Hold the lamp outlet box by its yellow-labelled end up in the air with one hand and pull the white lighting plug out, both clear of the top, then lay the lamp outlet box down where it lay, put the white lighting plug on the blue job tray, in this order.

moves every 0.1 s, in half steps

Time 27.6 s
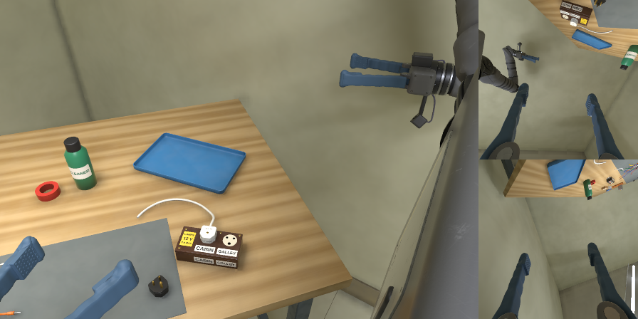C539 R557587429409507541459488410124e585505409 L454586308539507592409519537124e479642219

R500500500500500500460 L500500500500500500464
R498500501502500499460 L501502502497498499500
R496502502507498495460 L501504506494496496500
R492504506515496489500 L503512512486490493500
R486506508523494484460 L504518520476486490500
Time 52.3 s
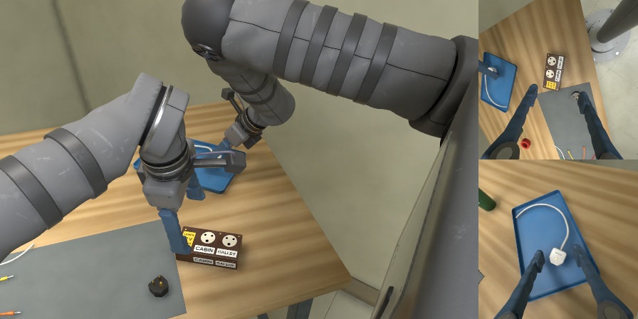C539 R482653435446579529555508583062e492541364 L476622351505597522481523404088e426564267

R506488498
R512472493
R521454489
R531432485e512438488
R536414483
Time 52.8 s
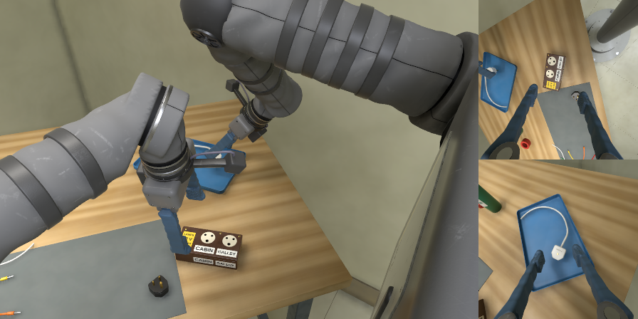C539 R485644433446579529555507583062e492535363 L476622351506597522481523404088e426564267

R540408481
R539410479
R533426481
R523448488
R512470493
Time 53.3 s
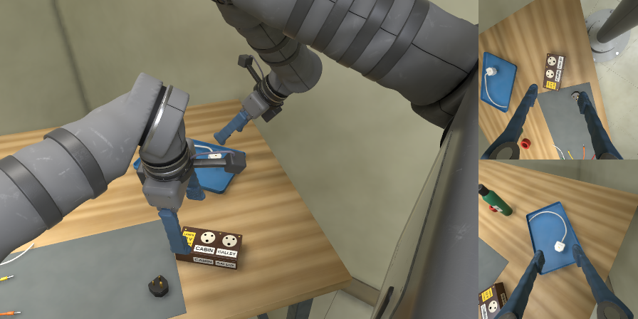C539 R492629429446579529556507583062e496521358 L476622351506597522481523404088e426564267

R506488498
R502496499
hold
hold
hold
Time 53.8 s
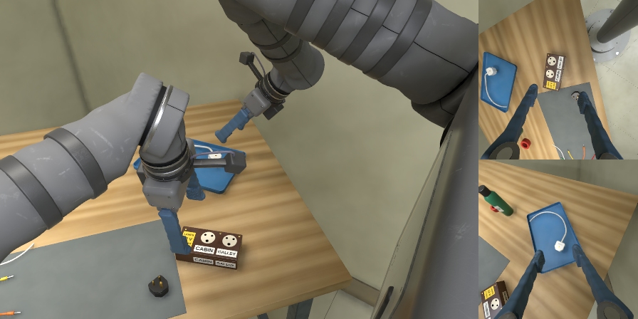C539 R493628429446579529555508583062e496520358 L476622351505597522481523404088e426564267

hold
hold
hold
hold
hold
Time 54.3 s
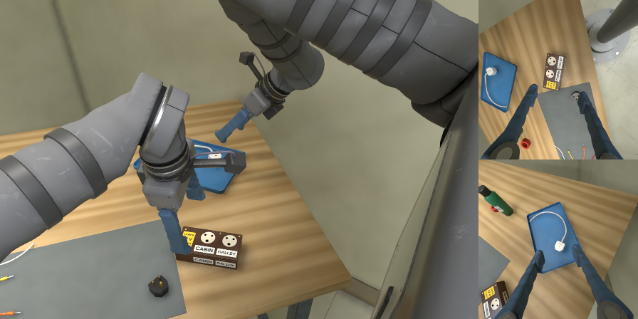C539 R493628429446579529555508583062e496520358 L476622351505597522481523404088e426564267

done
